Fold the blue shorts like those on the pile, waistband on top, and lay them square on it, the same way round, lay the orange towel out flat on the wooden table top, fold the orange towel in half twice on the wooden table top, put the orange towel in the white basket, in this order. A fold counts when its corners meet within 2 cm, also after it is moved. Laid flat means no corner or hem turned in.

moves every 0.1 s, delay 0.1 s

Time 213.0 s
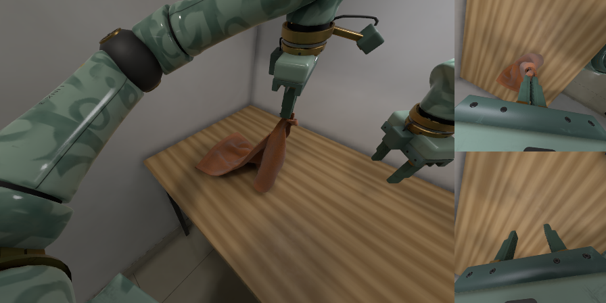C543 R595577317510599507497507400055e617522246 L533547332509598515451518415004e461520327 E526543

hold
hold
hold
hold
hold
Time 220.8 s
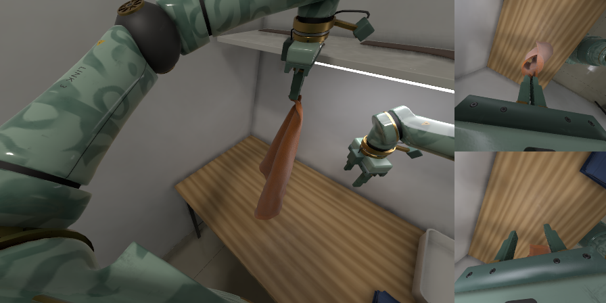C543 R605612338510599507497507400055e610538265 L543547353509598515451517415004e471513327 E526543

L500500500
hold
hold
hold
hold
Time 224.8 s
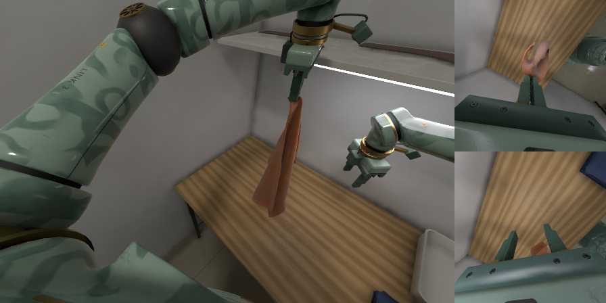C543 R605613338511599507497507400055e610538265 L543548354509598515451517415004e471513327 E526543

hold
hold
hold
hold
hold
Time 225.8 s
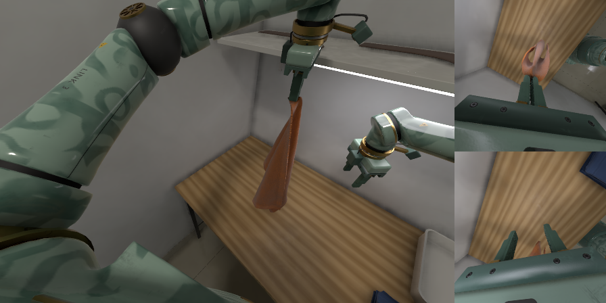C543 R605613338511599507497507400055e610538265 L543548354509598515451517415004e471513327 E526543

hold
hold
hold
hold
hold
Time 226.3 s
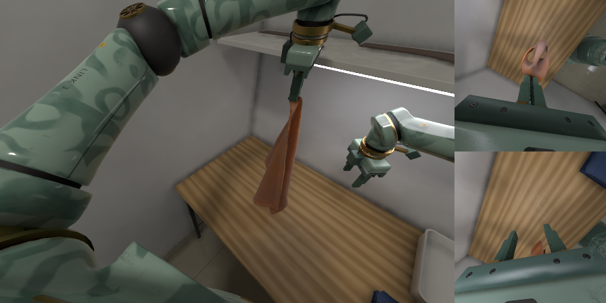C543 R605613338511599507497507400055e610538265 L543548354509598515451517415004e471513327 E526543

hold
hold
hold
hold
hold
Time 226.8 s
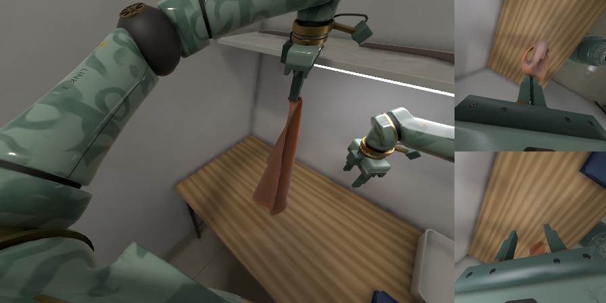C543 R605613338511599507497507400055e610538265 L543548354509598515451517415004e471513327 E526543

hold
hold
hold
hold
hold
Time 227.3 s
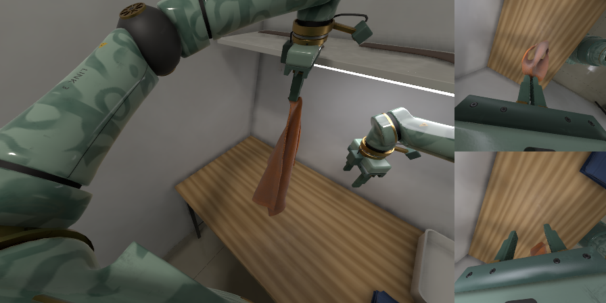C543 R605613338511599507497507400055e610538265 L543548354509598515451517415004e471513327 E526543

hold
hold
hold
hold
hold
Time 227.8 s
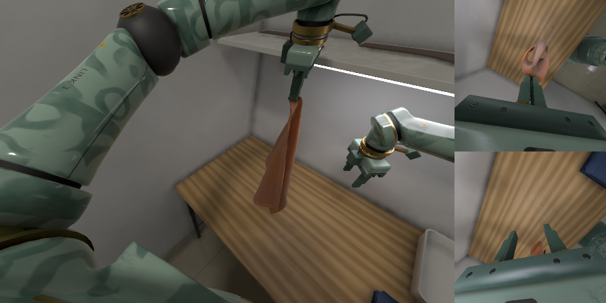C543 R605613338511599507497507400055e610538265 L543548354509598515451517415004e471513327 E526543

hold
hold
hold
hold
hold
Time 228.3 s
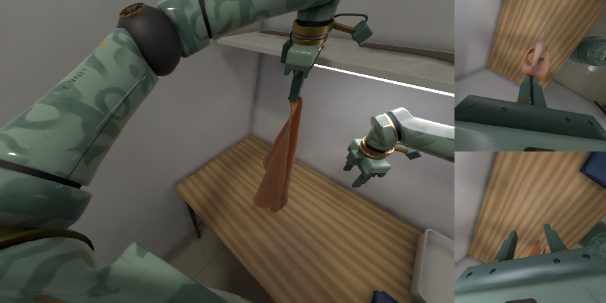C543 R605613338511599507497507400055e610538265 L543548354509598515451517415004e471513327 E526543

hold
hold
hold
hold
hold
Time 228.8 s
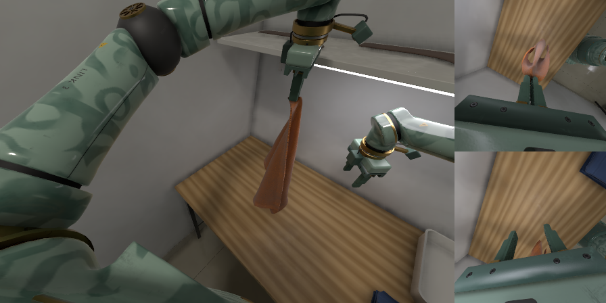C543 R605613338511599507497507400055e610538265 L543548354509598515451517415004e471513327 E526543

hold
hold
hold
hold
hold
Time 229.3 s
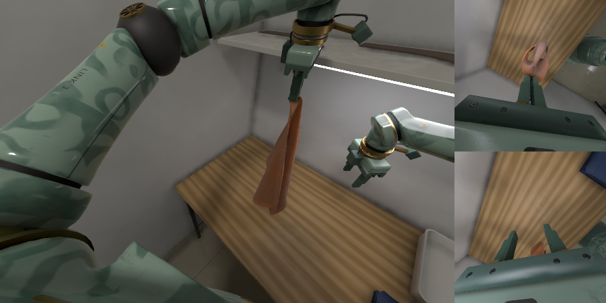C543 R605613338511599507497507400055e610538265 L543548354509598515451517415004e471513327 E526543

hold
hold
hold
hold
hold
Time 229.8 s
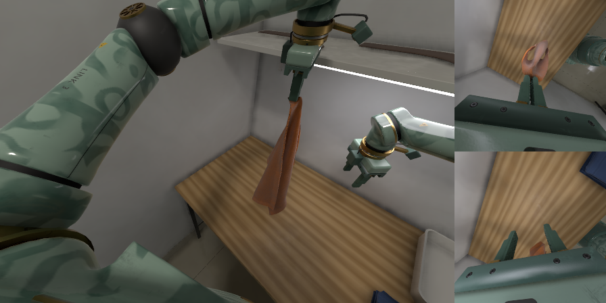C543 R605613338511599507497507400055e610538265 L543548354509598515451517415004e471513327 E526543

hold
hold
hold
hold
hold
hold
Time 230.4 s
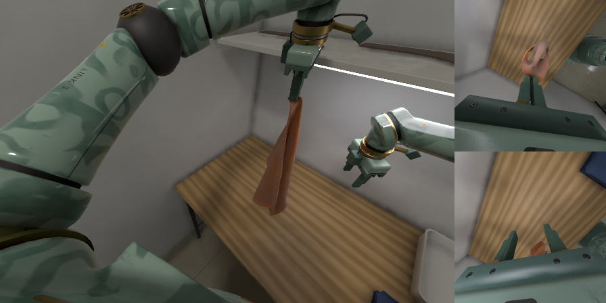C543 R605613338511599507497507400055e610538265 L543548354509598515451517415004e471513327 E526543

hold
hold
hold
hold
hold
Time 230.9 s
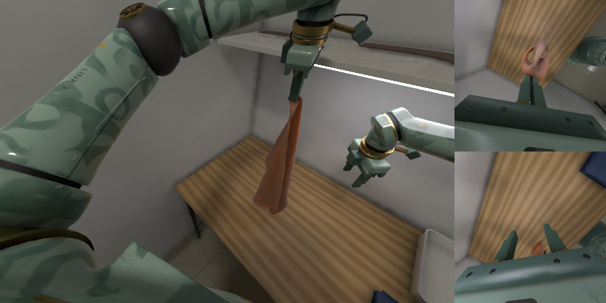C543 R605613338511599507497507400055e610538265 L543548354509598515451517415004e471513327 E526543

hold
hold
hold
hold
hold
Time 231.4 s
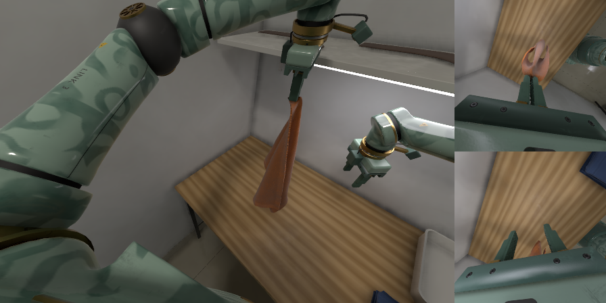C543 R605613338511599507497507400055e610538265 L543548354509598515451517415004e471513327 E526543

R498502498501501502500
R497504496501502504500
R497506495501502505500
R497507495502502506500
R496509495502503507500
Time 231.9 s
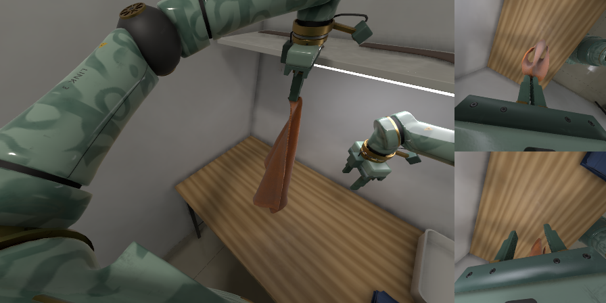C543 R604615337505600508494509401055e611540264 L543548354509598515451517415004e471513327 E526543

R495509494502503507503
R494510494503503508500
R494510494503504509500
R494511493502504509500
R493511493503503510500
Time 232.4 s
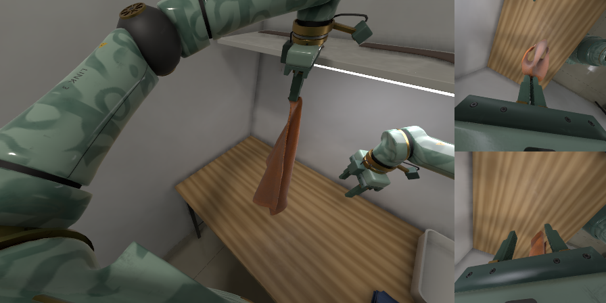C543 R601621334490599513486511402058e616545258 L543548354509598515451517415004e471513327 E526543

R492512493503504510500
R492512493503504510500
R491512493503504511500
R491513493504505511503
R490513493504505511500
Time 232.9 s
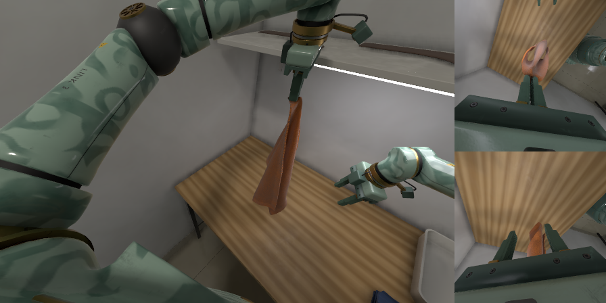C543 R596627330473594519476513404058e620553252 L543548354509598515451517415004e471513327 E526543

R490512493503504512500
R490513494503504512500
R489513494504505511500
R488512494504505511500
R488512494504504512500
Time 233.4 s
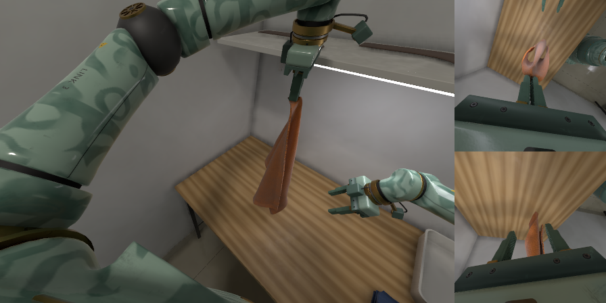C543 R591634327457586527466512407061e623562244 L543548354509598515451517415004e471513327 E526543

R488512495503504512500
R489512495503505511500
R489512495504504510500
R488511495504504510500
R488511495503504510500
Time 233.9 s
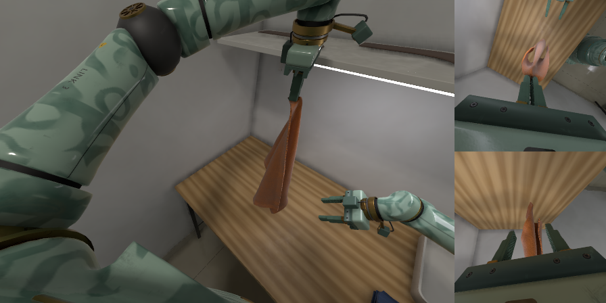C543 R584642324441572537455509411061e622573238 L543548354509598515451517415004e471513327 E526543

R489510495503504510500
R489510496503504510500
R489509496503504509500
R489508496502503508500
R490508496502503508500
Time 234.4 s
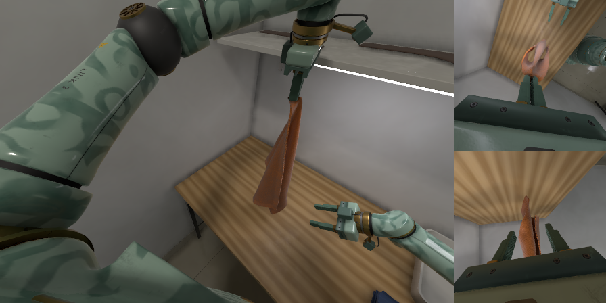C543 R578647322432558545447504415061e619582232 L543548354509598515451517415004e471513327 E526543

R491507497502503507500
R492507497502502506500
R493505498502502505500
R495504498502502504500
R497502499501501503500
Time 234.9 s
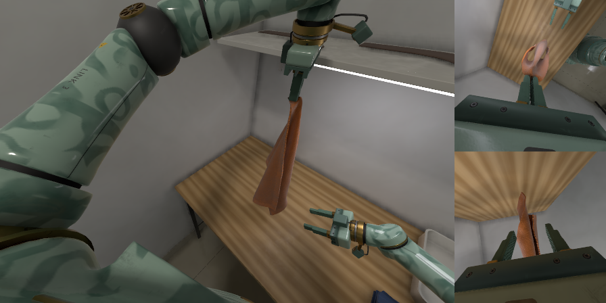C543 R574651320428548550443501418061e615589229 L543548354509598515451517415004e471513327 E526543

hold
hold
hold
hold
hold
hold
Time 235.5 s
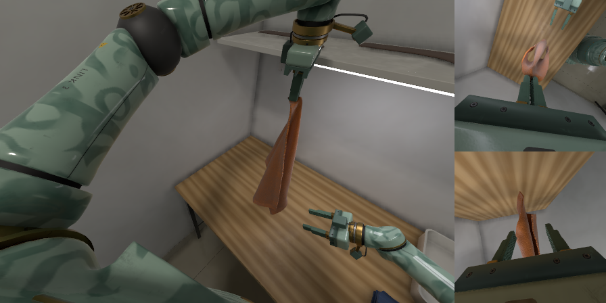C543 R573651320428547551442500418061e614590229 L543548354509598515451517415004e471513327 E526543

hold
hold
hold
R499500499
hold
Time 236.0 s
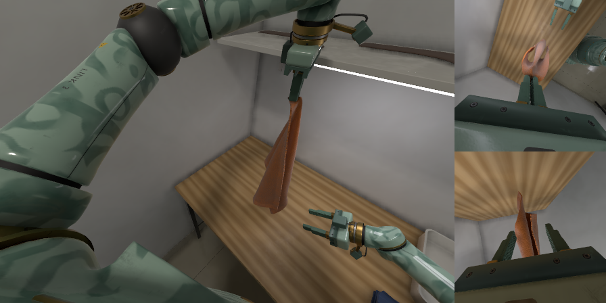C543 R573651320428547551442500418061e614590229 L543548354509598515451517415004e471513327 E526543

hold
hold
R497500501500500500497
R493501502
R491502503501500500497
R490503504501500501493
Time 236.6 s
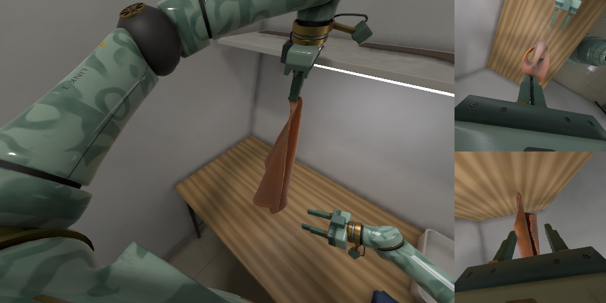C543 R572651321428547551442500418058e613590230 L543548354509598515451517415004e471513327 E526543

R488504505
R487504505500499501495
R486505505501499501500
R486505507501500501496
R486505507
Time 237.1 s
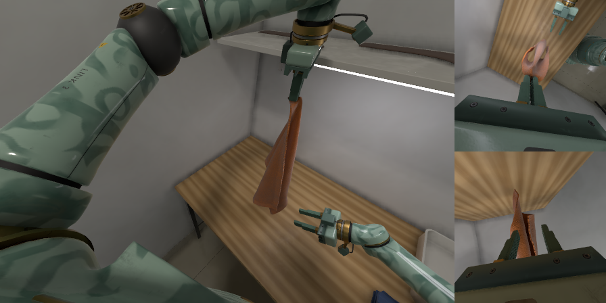C543 R565654323426545551443500418046e609593233 L543548354509598515451517415004e471513327 E526543

R487505507501500501495
R486505508501499501500
R487506508501499501497
R489505508
R490505508
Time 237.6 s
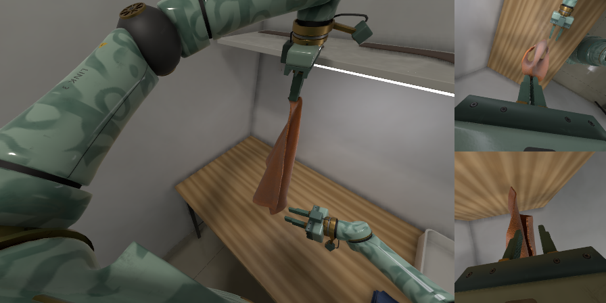C543 R558657328425542551444500417034e603596238 L543548354509598515451517415004e471513327 E526543

R491505508
R492505507500501500496
R493504506
R494503504
R497501502
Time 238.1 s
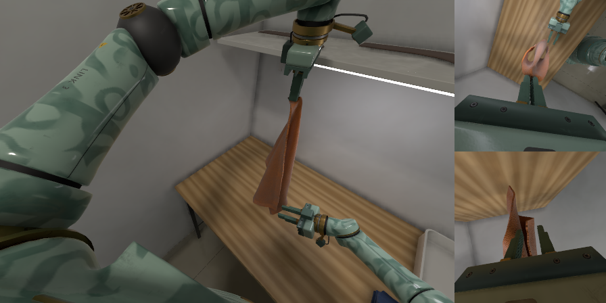C543 R553660332425542551444500417030e597598242 L543548354509598515451517415004e471513327 E526543

hold
hold
hold
hold
hold
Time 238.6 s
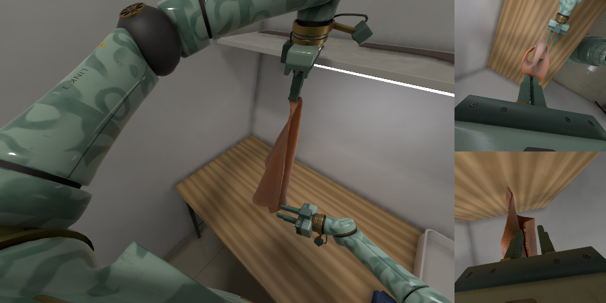C543 R552660332425542551443500418030e596598243 L543548354509598515451517415004e471513327 E526543

hold
hold
hold
hold
hold
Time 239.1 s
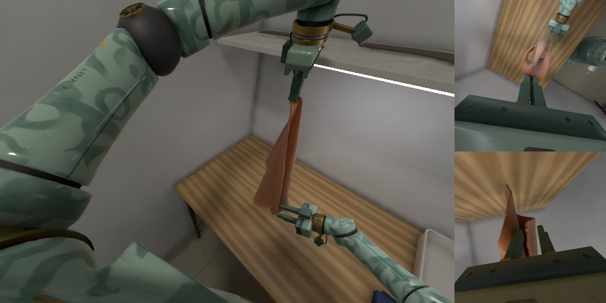C543 R552660332425542551443500418030e596598243 L543548354509598515451517415004e471513327 E526543

hold
hold
hold
hold
hold
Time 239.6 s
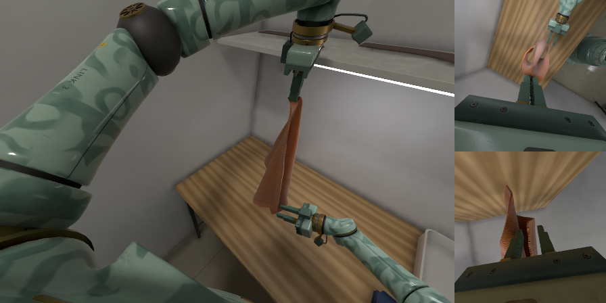C543 R552660332425542551443500418030e596598243 L543548354509598515451517415004e471513327 E526543

hold
hold
hold
hold
hold
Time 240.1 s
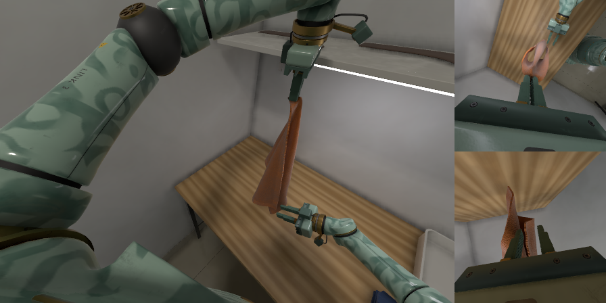C543 R552660332425542551443500418030e596598243 L543548354509598515451517415004e471513327 E526543

hold
hold
hold
hold
hold
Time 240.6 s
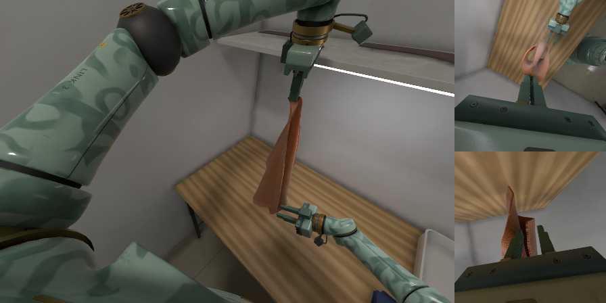C543 R552660332425542551443500418030e596598243 L543548354509598515451517415004e471513327 E526543

hold
hold
hold
hold
hold
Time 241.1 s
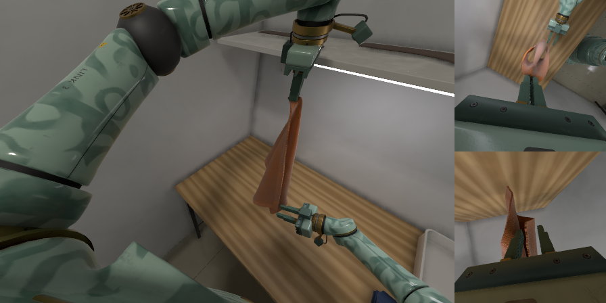C543 R552660332425542551443500418030e596598243 L543548354509598515451517415004e471513327 E526543

hold
hold
hold
R498501502
R496503505500500500495
R493503507
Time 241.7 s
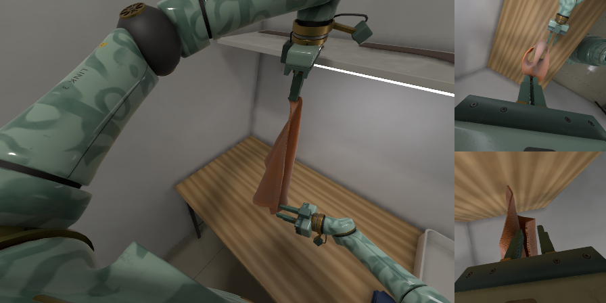C543 R552661333425542551444500417029e596598244 L543548354509598515451517415004e471513327 E526543

R492504508500500500497
R492505508
R491505508500500500495
R492504507
R494503505500500499493
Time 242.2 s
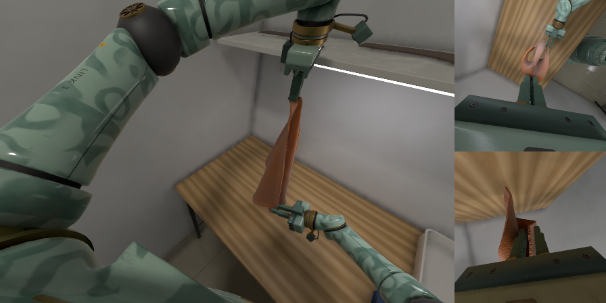C543 R547663337425542551444500417017e588598250 L543548354509598515451517415004e471513327 E526543

R496502503
R498502502500500500497
R500501502
R500500502500500500503
hold
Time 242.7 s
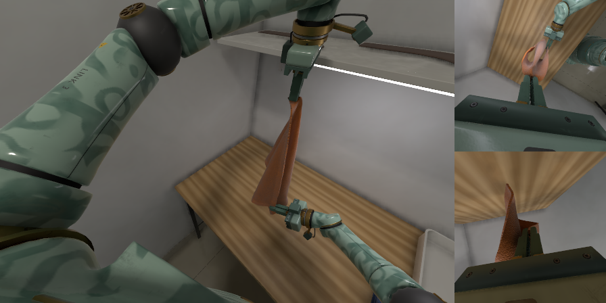C543 R546665339425542551444500417004e584598253 L543548354509598515451517415004e471513327 E526543

hold
R500499499500500500495
hold
hold
hold
